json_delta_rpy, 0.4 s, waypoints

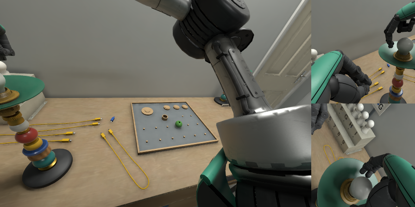R 525 44 337, 2 -2 -100, 99 12 2, 63, tips 15 7 124, 23 85 125, 6 86 125, -10 41 62, -22 40 56. L 565 209 317, -23 -57 -79, -73 63 -25, 0, tips 13 -41 123, 22 -49 125, 4 -51 125, -12 -51 122, -28 -53 109. Base. Head -41 24. Camera 176 -60 467, 57 -60 -56, -64 -76 16

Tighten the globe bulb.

{"right": {"position": {"x": -5.7, "y": -10.9, "z": 41.2}, "grip": 0.73, "thumb": {"thumb_x": 0.7, "thumb_y": -3.1, "thumb_z": 0.0}, "index": {"index_x": 0.1, "index_y": 3.9, "index_z": 0.0}, "middle": {"middle_x": 0.0, "middle_y": 4.0, "middle_z": 0.0}, "ring": {"ring_x": 0.0, "ring_y": 0.0, "ring_z": 2.9}, "little": {"little_x": 0.2, "little_y": -0.2, "little_z": 1.7}}, "left": {"position": {"x": -0.2, "y": -0.1, "z": -0.1}, "thumb": {"thumb_x": 1.1, "thumb_y": -3.1, "thumb_z": -0.4}, "index": {"index_x": 0.3, "index_y": -2.8, "index_z": -0.1}, "middle": {"middle_x": -0.1, "middle_y": -0.4, "middle_z": 0.1}, "ring": {"ring_x": 0.0, "ring_y": -0.9, "ring_z": 0.1}, "little": {"little_x": 0.1, "little_y": 0.0, "little_z": 0.0}}}
